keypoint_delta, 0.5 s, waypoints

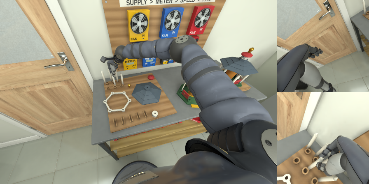R -185 469 575, -11 99 -9, -62 0 79, 3, tips 15 33 124, 16 58 126, 7 44 70, -9 40 62, -21 39 56. L -462 286 120, 0 100 0, 41 0 -91, 96, tips 15 12 123, 21 -106 124, 4 -106 125, -13 -107 122, -28 -104 102. Base. Camera 598, 0 76 65, 100 0 0

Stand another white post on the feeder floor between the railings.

R503395499497501503502501496t501506499i501494498m500501497r500501498l500501498 L500500500501500500501499500 B500500500
